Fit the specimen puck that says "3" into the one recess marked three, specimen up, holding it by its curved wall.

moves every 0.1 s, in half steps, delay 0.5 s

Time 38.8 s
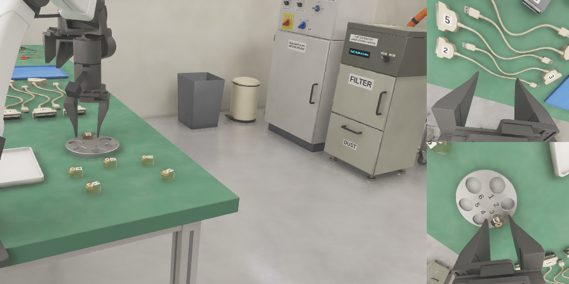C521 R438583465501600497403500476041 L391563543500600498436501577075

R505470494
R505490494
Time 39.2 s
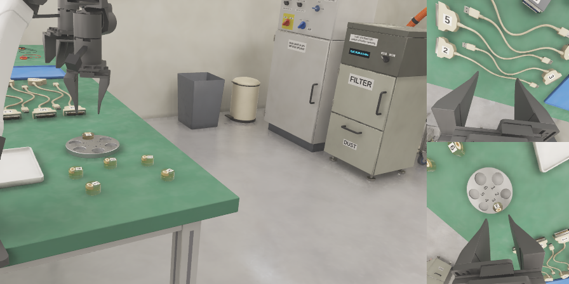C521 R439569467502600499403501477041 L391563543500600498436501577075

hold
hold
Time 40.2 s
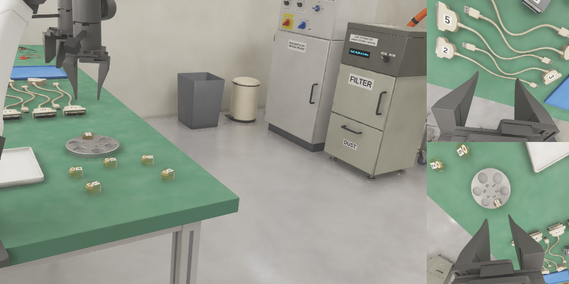C521 R439563466502600499403501477041 L391563543500600498436501577075

hold
hold
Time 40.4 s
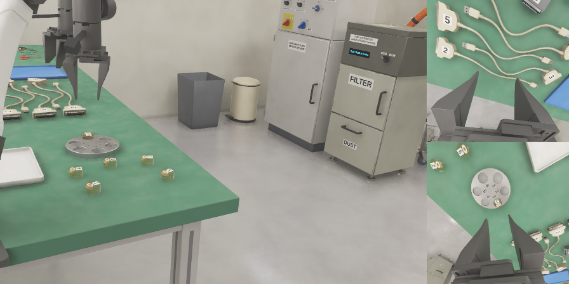C521 R439563466502600499403501477041 L391563543500600498436501577075

done
